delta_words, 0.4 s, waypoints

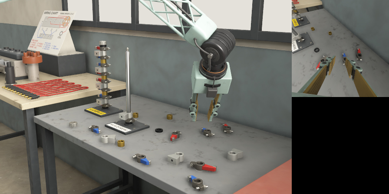R 210 409 1282, -2 82 57, 100 3 0, 46. Camera 1227, 0 26 97, 100 1 0

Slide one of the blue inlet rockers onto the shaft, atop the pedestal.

R right 26 down 27 away 10 cw 3 tipright 1
